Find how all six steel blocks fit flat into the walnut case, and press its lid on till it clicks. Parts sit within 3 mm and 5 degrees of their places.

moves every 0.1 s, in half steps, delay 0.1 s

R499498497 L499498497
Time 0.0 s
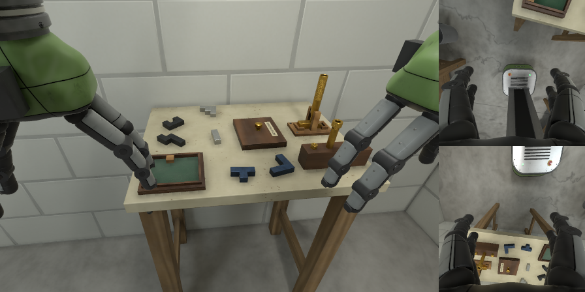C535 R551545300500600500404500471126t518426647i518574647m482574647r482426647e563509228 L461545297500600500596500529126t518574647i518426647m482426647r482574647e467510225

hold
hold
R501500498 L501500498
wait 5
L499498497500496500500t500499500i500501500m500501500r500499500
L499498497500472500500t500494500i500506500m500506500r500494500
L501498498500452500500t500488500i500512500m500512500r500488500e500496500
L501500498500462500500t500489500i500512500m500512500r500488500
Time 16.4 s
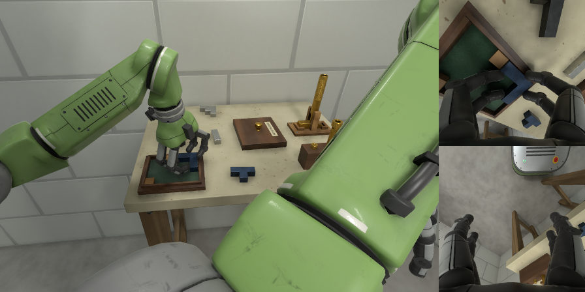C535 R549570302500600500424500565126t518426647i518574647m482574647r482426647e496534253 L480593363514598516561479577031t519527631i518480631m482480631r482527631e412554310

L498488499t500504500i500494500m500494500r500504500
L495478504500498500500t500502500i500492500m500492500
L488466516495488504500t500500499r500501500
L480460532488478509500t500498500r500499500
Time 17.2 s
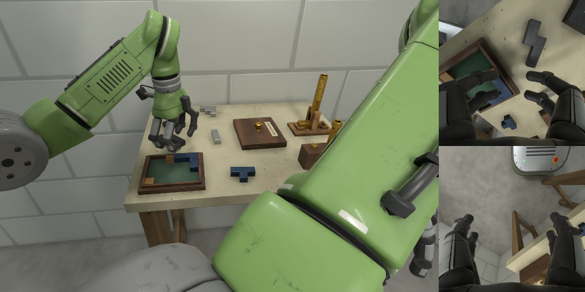C535 R549570302500600500424500565126t518426647i518574647m482574647r482426647e496534253 L473584376504600506538494592041t519529631i518472631m482472631r482529631e421550318

L461506563490460505500
L468514548496468502500
L478518531502478501500
L488518516502488501500
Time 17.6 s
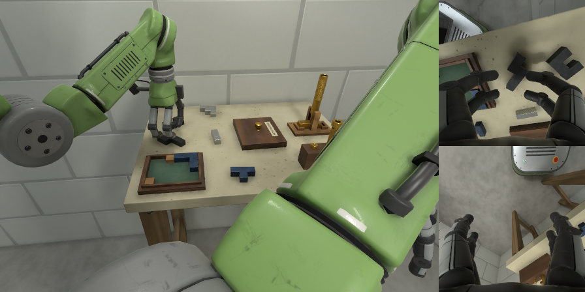C535 R549570302500600500424500565126t518426647i518574647m482574647r482426647e496534253 L465586389500600499511501599041t519528631i518472631m482472631r482529631e425548327

L495512504
hold
hold
hold
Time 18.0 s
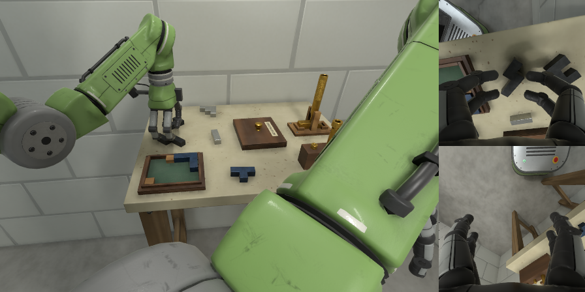C535 R549570302500600500424500565126t518426647i518574647m482574647r482426647e496534253 L464588390500600499508501600041t519528631i518472631m482472631r482529631e425549328

L501512498503500499500t500496500i500503500m500504500r500497500
L501524498t500498499i500502499m500503499r500498499
L501524498t500496499i500506498m500506498r500494498
L500516500t500500499i500501500m500501500r500499500
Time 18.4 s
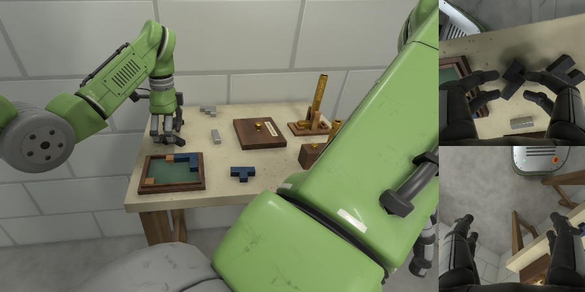C535 R549570302500600500424500565126t518426647i518574647m482574647r482426647e496534253 L464592390500600500508500600037t519526630i518474631m482474631r482527630e425551327

L498510499t500499500i500505499m500505499r500496499
Li500500501m500500501r500499501
Li500503499m500503499r500497499
Lt500496499i500507498m500506498r500493498
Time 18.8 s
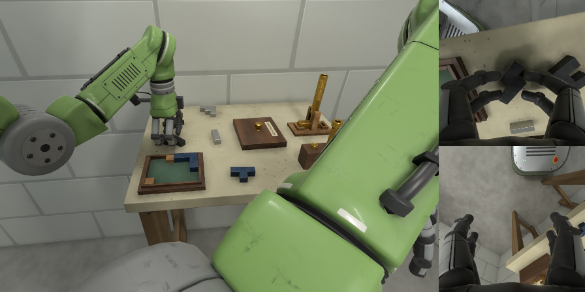C535 R549570302500600500424500565126t518426647i518574647m482574647r482426647e496534253 L465594390500600500508500600032t519525630i518477630m482477630r482524630e425552327

Lt500498500i500502500m500502500r500498500
Lt500496500i500504501m500504501r500497501
Lt500496501i500498502m500498502r500497502
Li500499501m500498501
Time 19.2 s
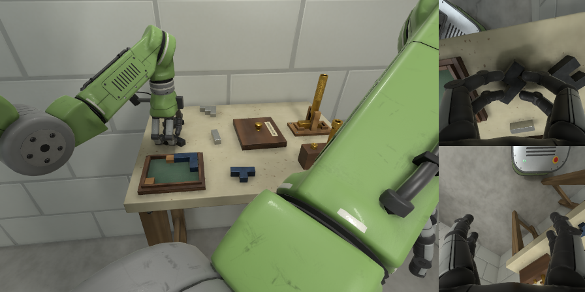C535 R549570302500600500424500565126t518426647i518574647m482574647r482426647e496534253 L465594390500600500508500600025t519521630i518481630m482481630r482520630e425552327

Lt500496500i500498500m500498500r500498500
Lt500496500r500501500
Lt500501500i500501500m500501500r500499500
Lt500500498i500505498m500505498r500496498
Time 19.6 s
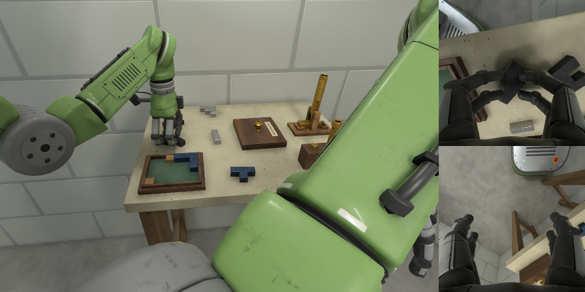C535 R549570302500600500424500565126t518426647i518574647m482574647r482426647e496534253 L465594390500600500508500600022t519517631i518479631m482479631r482518631e425552327

Lt500499498i500507497m500506497r500494497
Lt500497498i500507497m500506497r500493497
Lt500497499i500508496m500507497r500491496
Lt500496499i500509496m500507497
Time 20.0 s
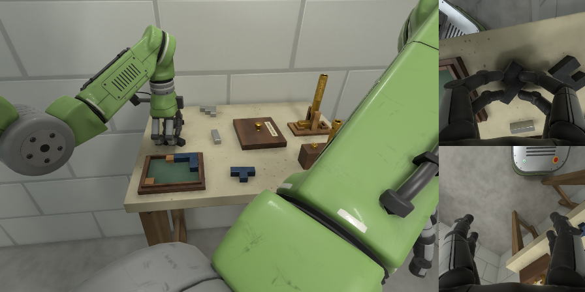C535 R549570302500600500424500565126t518426647i518574647m482574647r482426647e496534253 L465594390500600500508500600022t519517630i518480631m482481630r482518631e425552327

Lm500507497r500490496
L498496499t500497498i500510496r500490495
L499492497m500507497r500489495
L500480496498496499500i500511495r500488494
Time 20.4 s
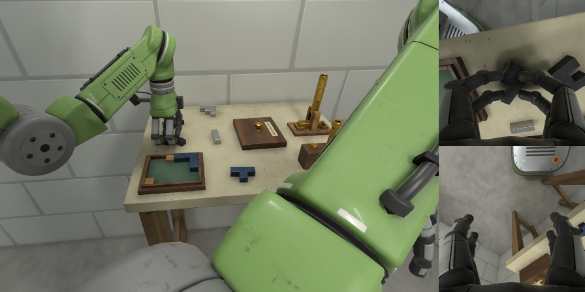C535 R549570302500600500424500565126t518426647i518574647m482574647r482426647e496534253 L464593390500600500508500600021t519516629i518480631m482483630r482519631e425552327

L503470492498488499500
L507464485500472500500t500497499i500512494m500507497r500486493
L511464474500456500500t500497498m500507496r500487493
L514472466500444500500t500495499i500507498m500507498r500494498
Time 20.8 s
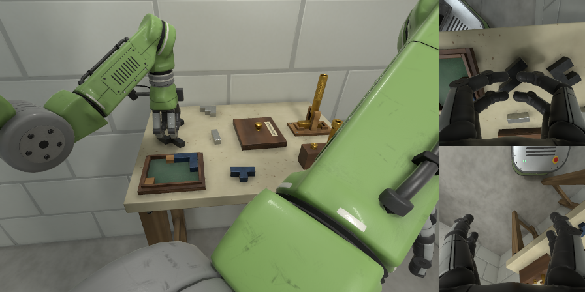C535 R549570302500600500424500565126t518426647i518574647m482574647r482426647e496534253 L466587388501600500493500600009t519514628i518489626m482488627r482508626e425550327

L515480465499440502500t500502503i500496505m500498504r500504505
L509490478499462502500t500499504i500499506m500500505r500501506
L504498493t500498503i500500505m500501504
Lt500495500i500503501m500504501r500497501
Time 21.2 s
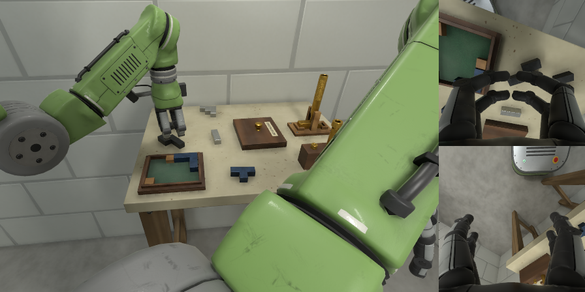C535 R549570302500600500424500565126t518426647i518574647m482574647r482426647e496534253 L468584382500600500461500592006t519512631i518490631m482490631r482508630e425549325

L498500499t500494500i500505500m500505500r500496500
Lt500495500i500505500m500505500
Lt500502500i500498500m500498500r500503500
L499498502500506500500t500509500i500492499m500492499r500509499
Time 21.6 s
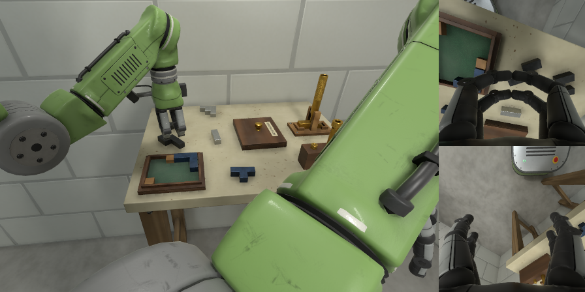C535 R549570302500600500424500565126t518426647i518574647m482574647r482426647e496534253 L468584382500600500461500592000t519507631i518493632m482493632r482506631e425549325

L497498505500512500500t500514501i500486499m500486499r500514499
Re500502500 L495496508500524500500t500514501i500485500m500485500r500515500e499488502
L491496511500536500500
L489498514501546498500
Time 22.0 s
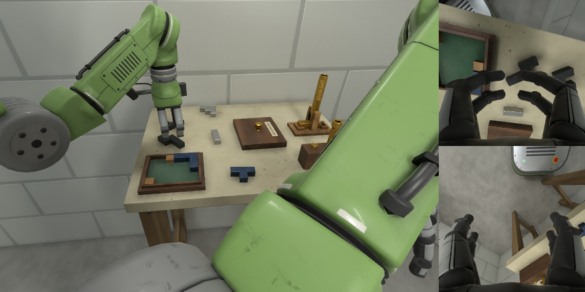C535 R549569302500600500424500565126t518426647i518574647m482574647r482426647e496534253 L468583384500600500474500596026t519521632i518480631m482480631r482520630e425548325

L488500516501550498500
L489504517500548500500t500500499
L490510515500542500500t500500499
L494518510500530500500
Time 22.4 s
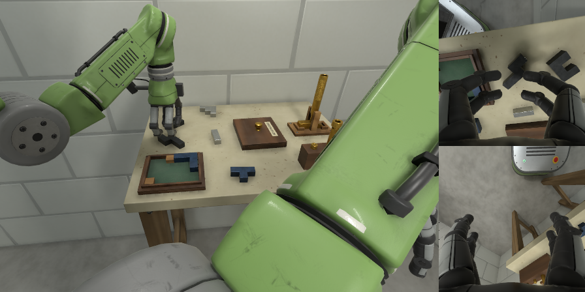C535 R549570302500600500424500565126t518426647i518574647m482574647r482426647e496534253 L465585388500600500513500599032t519524631i518476631m482476631r482524631e425546327

L495522504501518498500
L497516501
L498506499502502501500
L498498499502500501500
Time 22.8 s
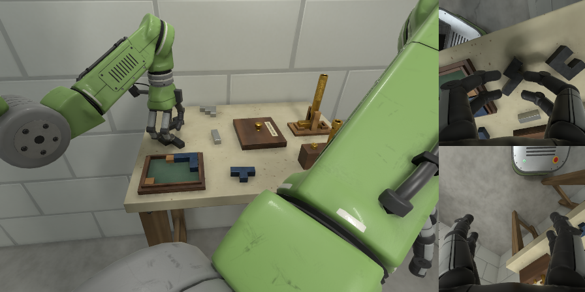C535 R549570302500600500424500565126t518426647i518574647m482574647r482426647e496534253 L465588389501600500521500598032t519524631i518476631m482476631r482524631e425548327

hold
hold
hold
L500514500
L500526500
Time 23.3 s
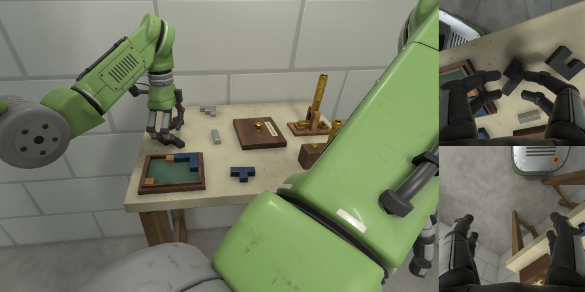C535 R549570302500600500424500565126t518426647i518574647m482574647r482426647e496534253 L465588389500600500521500598032t519524631i518476631m482476631r482524631e425548326

L501526498
L499518497
L498510499
L498502499500498500500
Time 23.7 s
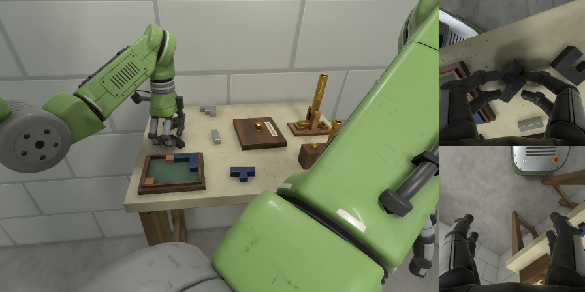C535 R549570302500600500424500565126t518426647i518574647m482574647r482426647e496534253 L465593389500600500521500598032t519524631i518476631m482476631r482524631e424550326

hold
L498498499500500500500
hold
Lt500497500i500503500m500503500r500497500
Lt500495500i500505500m500506500r500495500
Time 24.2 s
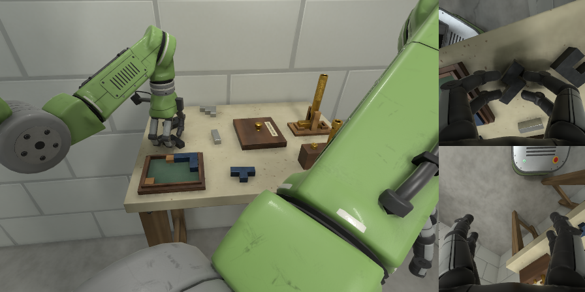C535 R549570302500600500424500565126t518426647i518574647m482574647r482426647e496534253 L465594389500600500520500598031t519523631i518476631m482476631r482523631e424550326

Li500505500r500495500
Lt500497500i500505500m500506500r500495500
Lt500502500i500505500m500501499r500495500
Li500501499m500502498r500499499
